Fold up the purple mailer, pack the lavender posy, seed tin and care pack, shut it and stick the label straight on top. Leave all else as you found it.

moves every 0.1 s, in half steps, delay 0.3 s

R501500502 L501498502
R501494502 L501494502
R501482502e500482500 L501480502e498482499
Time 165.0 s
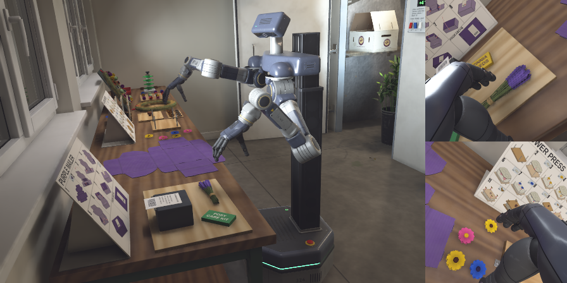C518 R438594761500600500401500487096t515488623i521606624m504606625r487607622l472604602e495545699 L508612564500600500599500513096t515512623i521394624m504394625r487393622l472396602e583617582

R501464502e500466500 L502464501e500464500
R503452503e500458500 L502452501e499454498
R503450503e499456502 L503448503e497454495
R502452501e499456502 L501450502e497454495
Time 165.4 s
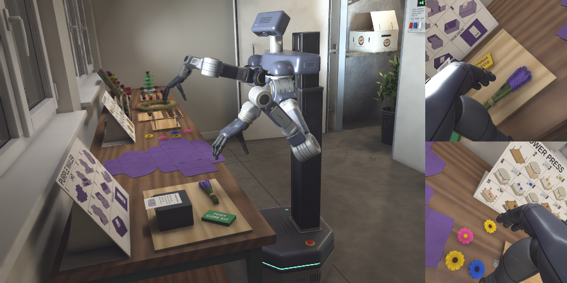C518 R437590761500600500401500487096t515488623i521606624m504606625r487607622l472604602e495541699 L508607564500600500599500513096t515512623i521394624m504394625r487393622l472396602e583613582

R501458502e500460500 L501458502e498458499
R501462502e500462500 L501460502e500460500
R501466502e498464499 L501462502e499462502
R501474502e498468499 L502474501e502470509
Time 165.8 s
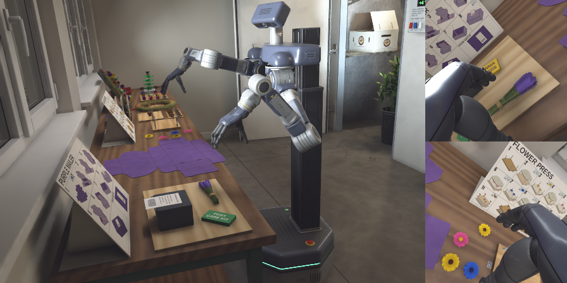C518 R438580761500600500401500487096t515488623i521606624m504606625r487607622l472604602e495533699 L508598564500600500599500513096t515512623i521394624m504394625r487393622l472396602e583605581

hold
L501498502
hold
hold
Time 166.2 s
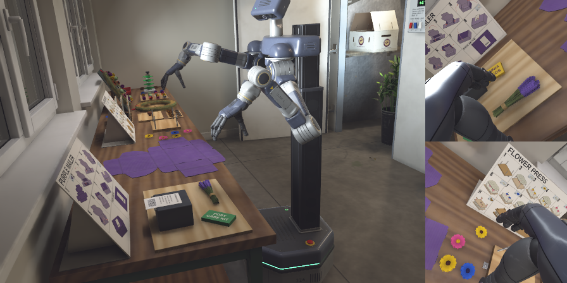C518 R437574761500600500401500487096t515488623i521606624m504606625r487607622l472604602e495525699 L508592564500600500599500513096t515512623i521394624m504394625r487393622l472396602e583597582

hold
B500498502
B498491510
B494479523
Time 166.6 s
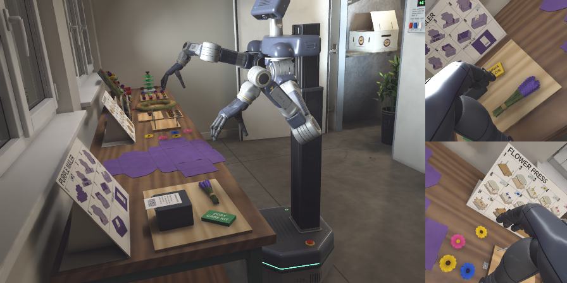C518 R437574761500600500401500487096t515488623i521606624m504606625r487607622l472604602e495525699 L508592564500600500599500513096t515512623i521394624m504394625r487393622l472396602e583597582

B491465537
B489454548
B488446556
B487442560
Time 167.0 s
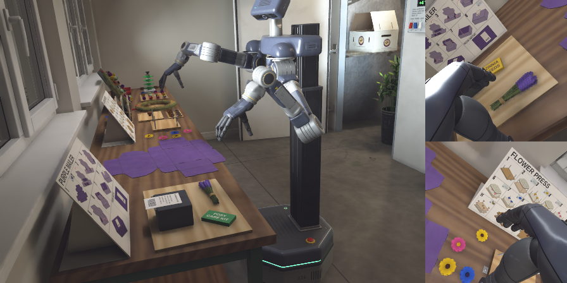C518 R435574759500600501402500482096t515488623i521606624m504606625r487607622l472604602e495525701 L515592566500600501598499518096t515512623i521394624m504394625r487393622l472396602e587597586

B487441562
R501500496 B488444559
B490450553
B491459544
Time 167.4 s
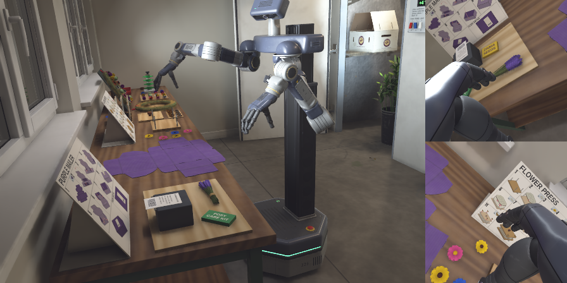C518 R426574759500600500406500465096t515488623i521606624m504606625r487607622l472604602e496525710 L539591582500600500594500535096t515512623i521394624m504394625r487393622l472396602e606597612

B493471532
B496484517
hold
hold
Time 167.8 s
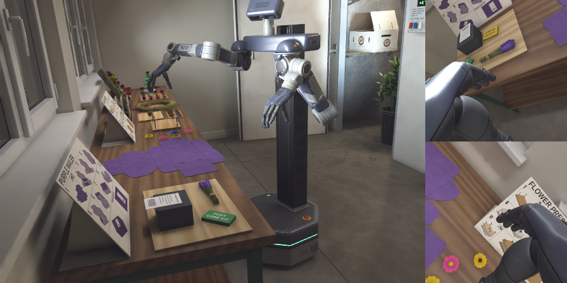C518 R419574755500600500413500451096t515488623i521606624m504606625r487607622l472604602e495525718 L557591599500600500587500549096t515512623i521394624m504394625r487393622l472396602e619597640

hold
hold
hold
hold
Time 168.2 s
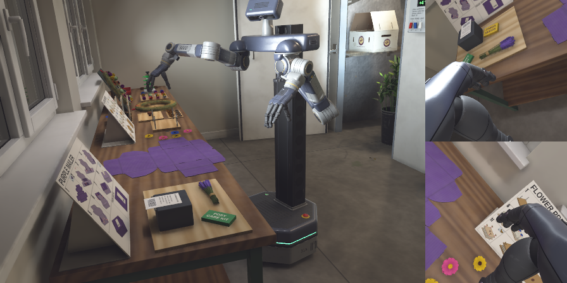C518 R418574754500600500414500450096t515488623i521606624m504606625r487607622l472604602e495525720 L559592599500600500587500550096t515512623i521394624m504394625r487393622l472396602e621597645

hold
hold
hold
Rt515509502i501506498m500502500
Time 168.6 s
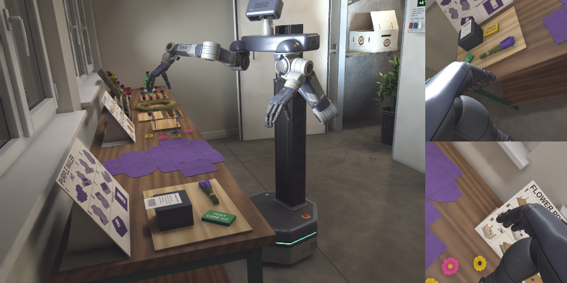C518 R418574755500600500414500450096t515488623i521606624m504606625r487607622l472604602e495525720 L559592600500600500587500550096t515512623i521394624m504394625r487393622l472396602e621597645

Rt545536498i502518491m500514497r499507498l499501499
Rt559566481i504527484m500523494r498516493l497504498
Rt541586461i505530477m500535485r496530482l493511492
Rt502582453i503520483m501529484r496525485l490519483
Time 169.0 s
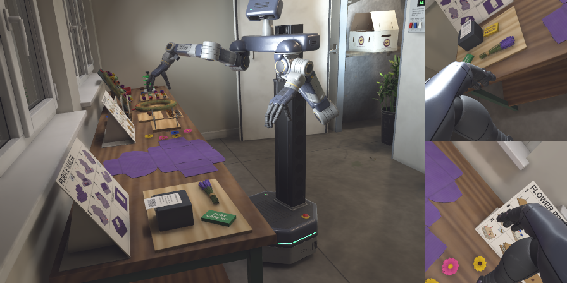C518 R418574754500600500414500450096t533498625i522611622m504610625r487608621l472604602e495525720 L559592600500600500587500550096t515512623i521394624m504394625r487393622l472396602e621597645

Rt480554468i502511489m501518487r497520485l492513488
Rm500511490r499510490l495507493
Rt488508498l497503496
Rt494503499i500503496r500502497
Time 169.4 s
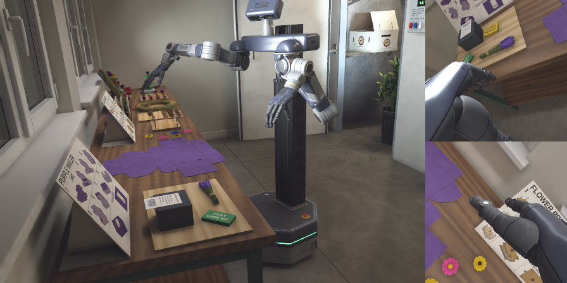C518 R418574754500600500414500450038t574589581i526638603m504646610r483638605l464617592e495525720 L559592600500600500587500550096t515512623i521394624m504394625r487393622l472396602e621597645

Rl499502497 Lt514491502i501494498m500497500
Rm500501499 Lt545464498i502482491m500486497r499494498l499499499
Rm500499500 Lt559434481i504473484m500477494r498484493l497496498
Rm500499500 Lt542414461i505470477m500466485r496469483l493489492
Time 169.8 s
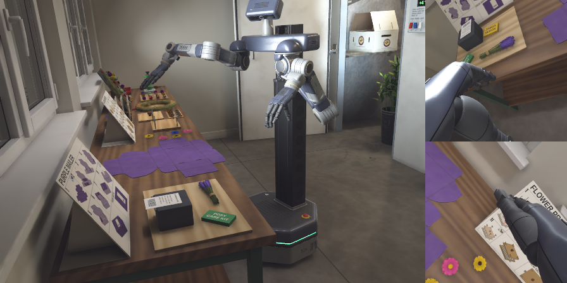C518 R418574754500600500414500450029t556604575i526641600m504654602r483645597l460621587e495525720 L559592600500600500587500550096t515512623i521394624m504394625r487393622l472396602e621597645

Lt502418453i503481483m500472484r497475485l489481483
Lt480446468m500479484r497480484l492487488
Li501495494m501489490r498491490l495493493
Lt488492497l498497496
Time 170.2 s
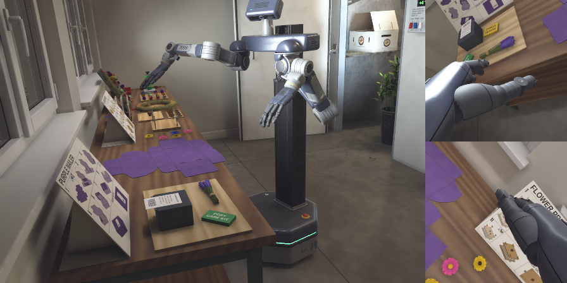C518 R418574754500600500414500450028t555604574i526641600m504653602r483645597l460623585e495525720 L559592600500600500587500550057t581436597i526365606m504363615r485369610l467389598e621597645

Lt494497499r500498497
L497498503i500496495m500499499r500499499l499498497
L489498503499504502500
L478500504498510506500e482508497
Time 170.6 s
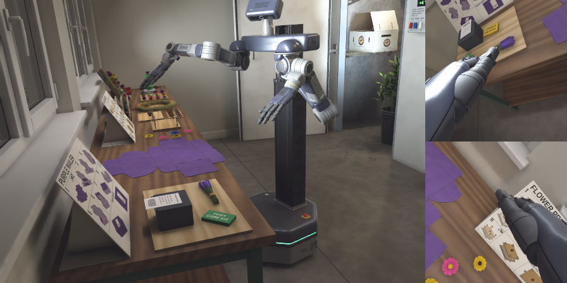C518 R418574754500600500414500450028t555604574i526641600m504653602r483645597l460623585e495525720 L559592600500600500587500550028t558397575i526361603m505347602r482356598l461379588e621597645

L463502504498514508500e469516498
L451504505497518510500e462518496
L439508510497522512500e455522498
L430510514496526515500e448526500
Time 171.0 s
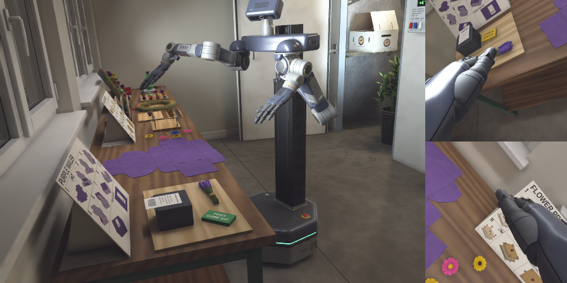C518 R418574754500600500414500450028t555604574i526641600m504653602r483645597l460623585e495525720 L554592600497600499590503544027t555396574i526360602m505347602r482355597l460377585e618598645

L420512519495528517500e441528504
L411516527497530518500e435528511
L407522534497532518500e433528519
L405530542497532518500e432530527
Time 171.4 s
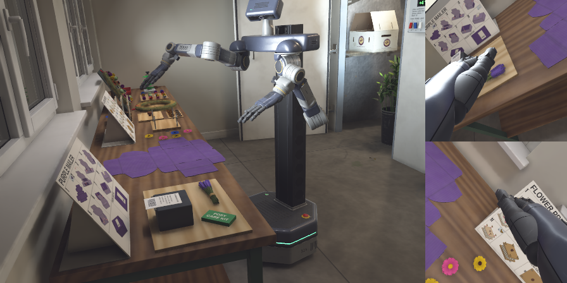C518 R418574754500600500414500450028t555604574i526641600m504653602r483645597l460623585e495525720 L540594602487599499595512529027t555396574i526360602m505347602r482355597l460377585e610602644

L404536552499532518500e434532536
L404542562501534519500e440530544
L407550572500532516500e447528550
L415556580500530515500e455526556
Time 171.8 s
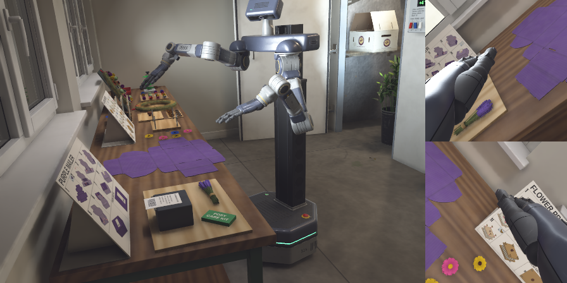C518 R418574754500600500414500450028t555604574i526641600m504653602r483645597l460623585e495525720 L519600610474597502597525505027t555396574i526360602m505347602r482355597l460377585e595609648

L426562587501530513500e462524560
L435566592501528511500e472520563
L446570595502526509500e483518562
L459574596500524506500e492516558
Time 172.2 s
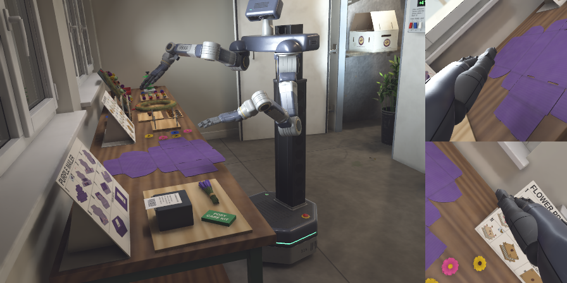C518 R418574754500600500414500450028t555604574i526641600m504653602r483645597l460623585e495525720 L498612627465593510591537482027t555396574i526360602m505347602r482355597l460377585e583615659

L471574596500524506500e501512554
L483572591499522504500e507508548
L491568583498520501500e509508542
L500562575498516499500e511506534
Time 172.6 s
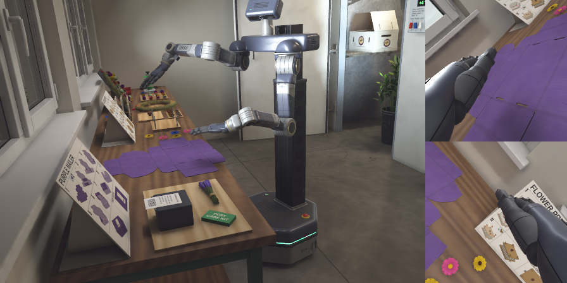C518 R418574754500600500414500450028t555604574i526641600m504653602r483645597l460623585e495525720 L486630651462591520582542462027t555396574i526360602m505347602r482355597l460377585e580620676

L505554566498514499500e515504529
L507546556498512499500e513502522
L509536544498510499500
L508526529500508500500
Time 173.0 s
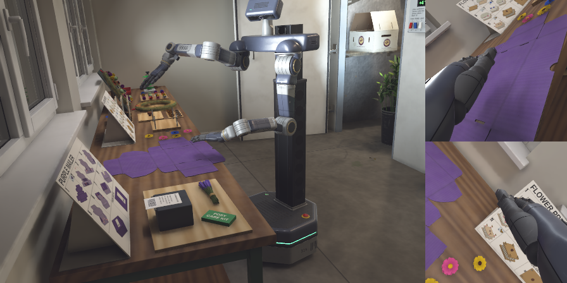C518 R418574754500600500414500450028t555604574i526641600m504653602r483645597l460623585e495525720 L486644667465591523577541451027t555396574i526360602m505347602r482355597l460377585e583621684

L507516519500504500500
hold
L501500502
hold
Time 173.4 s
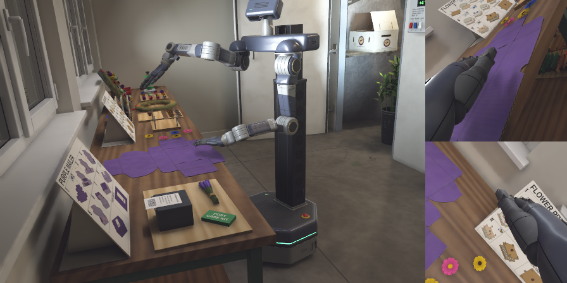C518 R418574755500600500414500450028t555604574i526641600m504653602r483645597l460623585e495525720 L487650674467591524574541446027t555396574i526360602m505347602r482355597l460377585e585621686

hold
hold
hold
L502496501
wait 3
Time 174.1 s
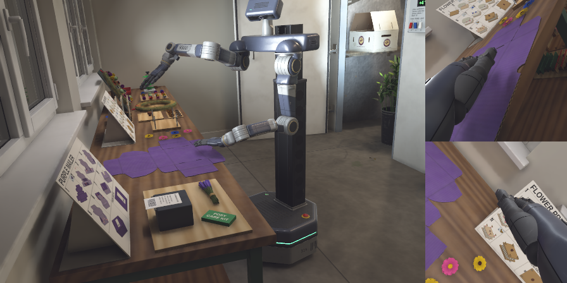C518 R418574754500600500414500450028t555604574i526641600m504653602r483645597l460623585e495525720 L487651675467591524574541446027t555396574i526360602m505347602r482355597l460377585e585621687

hold
R498502501
R494506500501498502500e494516498
R488510499505496505500e493532494
R485514496507494506500e491542493
R481518495507492506500e488544497
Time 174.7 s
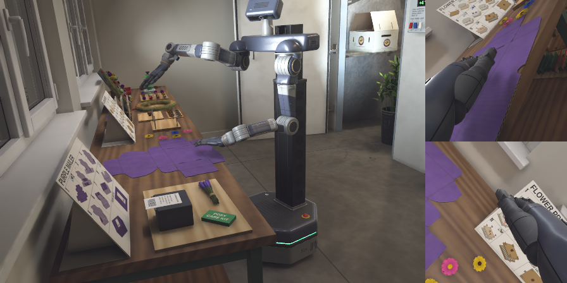C518 R417574754500600500414500449028t555604574i526641600m504653602r483645597l460623585e495525720 L487651675467591524574541446027t555396574i526360602m505347602r482355597l460377585e585621687

R477524492508490508500e488556497
R476532489508488508500e488566499
R477538487508484508500e487576501
R477546485510482509500e490580506
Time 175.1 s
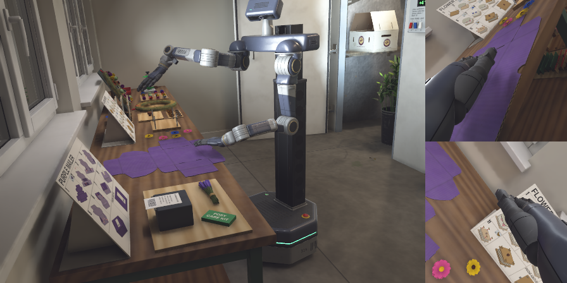C518 R413578754495600505416499445028t555604574i526641600m504653602r483645597l460623585e493533719 L487651675467591524574541446027t555396574i526360602m505347602r482355597l460377585e585621687

R478556481510480507500e493586510
R483566479509478505500e495594517
R489576478507476504500e500596523 L502498501
R496584478507474504500e507600529
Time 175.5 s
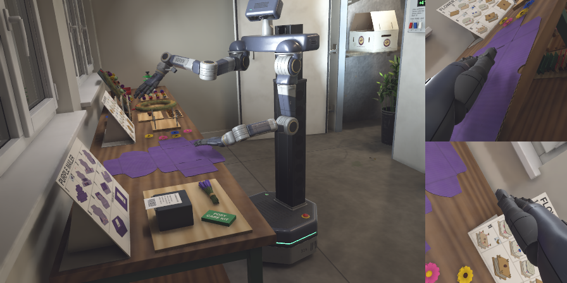C518 R406589750487598512426499433028t555604574i526641600m504653602r483645597l460623585e490554720 L487651675467591524574541446027t555396574i526360602m505347602r482355597l460377585e585622687

R503590476506472502500e511598534
R509594475500472500500e513594541
R515594475494472500500e518590547
R520592474489474501500e523586552
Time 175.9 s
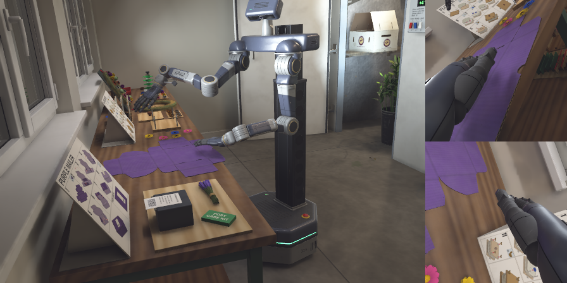C518 R405605745483597515438501422028t555604574i526641600m504653602r483645597l460623585e491570724 L488651675467591524574541446027t555396574i526360602m505347602r482355597l460377585e585621687

R522584473485478502500e526578555
R526574474479482500500e527568553
R530562475475484499500e527558551
R533554478475488499500e528550547
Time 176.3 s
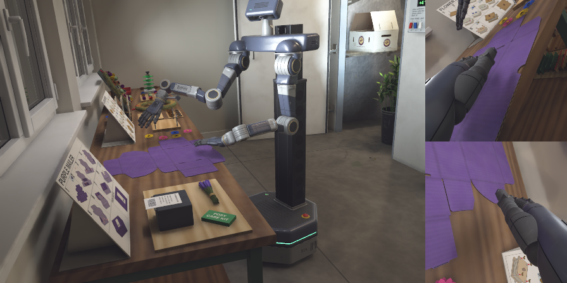C518 R408626739481598507455498411028t555604574i526641600m504653602r483645597l460623585e495590734 L488651675467591524574541446027t555396574i526360602m505347602r482355597l460377585e585621687

R534546481476490497500e529542543
R533540484478492498500e526536540
R533534486478494496500e525530536
R532528490481496495500e522524531
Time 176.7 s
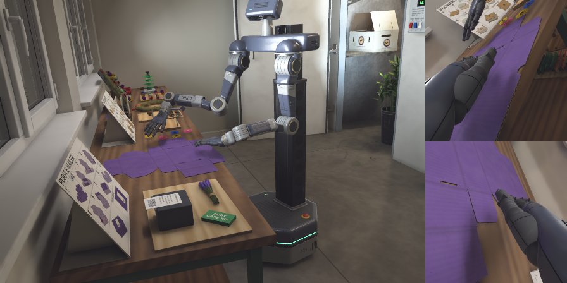C518 R414640733482598488465482408028t555604574i526641600m504653602r483645597l460623585e501604745 L488651675467591524574541446027t555396574i526360602m505347602r482355597l460377585e585621687

R527522493483498495500e520520526
R522516496487500496500e517516521
R518512497490500497500e513510514
R513508497492498498500e508506508
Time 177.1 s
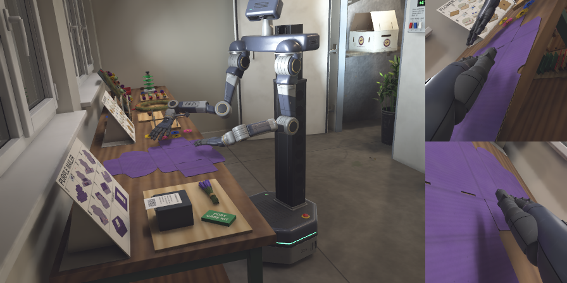C518 R421647730486595473468469410028t555604574i526641601m504653602r483645597l460623585e507611753 L488651675467591524574541446027t555396574i526360602m505347602r482355597l460377585e585621687

R509504498e503502505
hold
hold
hold
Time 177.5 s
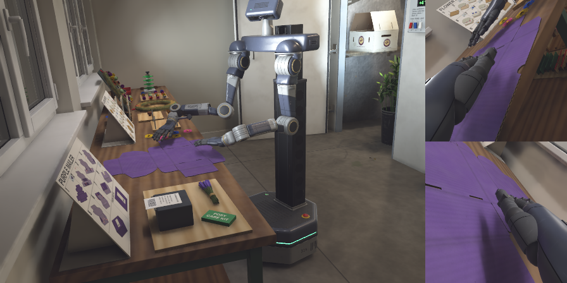C518 R425650729488593466468464412028t555604574i526641601m504653602r483645597l460623585e510614757 L488651675467591524574541446027t555396574i526360602m505347602r482355597l460377585e585621687

hold
hold
R502496501
hold
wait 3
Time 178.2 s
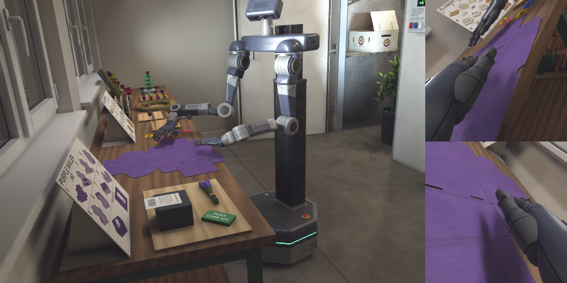C518 R425650729488593466468464412028t555604574i526641601m504653602r483645597l460623585e511614757 L487651675467591524574541446027t555396574i526360602m505347602r482355597l460377585e585621687

R499496502
R496494505499502502500e499502510
R493492504501502504500e500506523
R492492506e496508528
R495492505501500502500e496508530
R497496503e499508533
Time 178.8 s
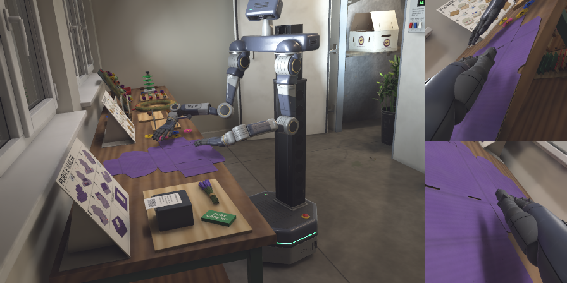C518 R424649729486593466468463413028t555604574i526641601m504653602r483645597l460623585e511614760 L488651675467591524574541446027t555396574i526360602m505347602r482355597l460377585e585621687

R500498500e500508535
R505502497498500499500e503508534
R509504496499500498500e504506530
R511506497499498498500e503504526
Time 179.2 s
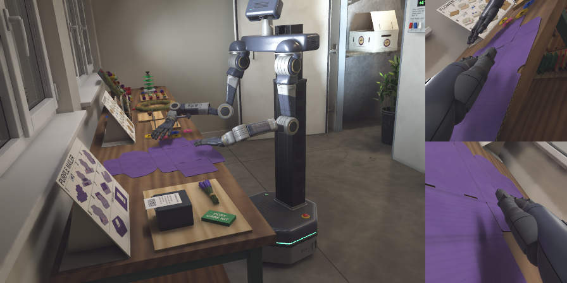C518 R422648730485593467468464412028t555604574i526641600m504653602r483645597l460623585e510616767 L488651675467591524574541446027t555396574i526360602m505347602r482355597l460377585e585621687

R511506497499498498500e503502518
R507504498e501502511 L502500501
hold
hold
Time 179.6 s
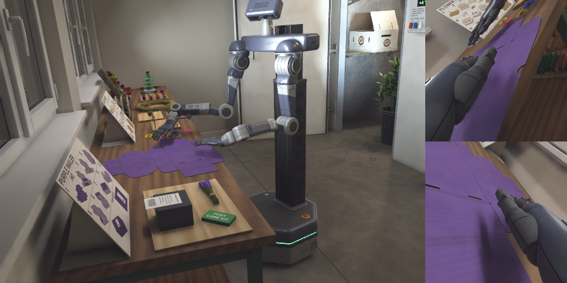C518 R424649729487593466469464412028t555604574i526641601m504653602r483645597l460623585e511617772 L488651675467591524574541446027t555396574i526360602m505347602r482355597l460377585e585621687

R502498499
hold
R502498501
hold
R504508501 L502508501500502500500
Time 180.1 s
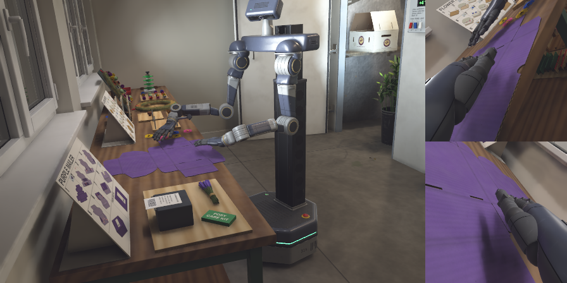C518 R425650729488593466468464412028t555604574i526641601m504653602r483645597l460623585e512617773 L488651675467591524574541446027t555396574i526360602m505347602r482355597l460377585e585621687

R506532500500502500500 L504534499
R506550500 L507552498
R504550499 L506552500
R510538503 L508538500
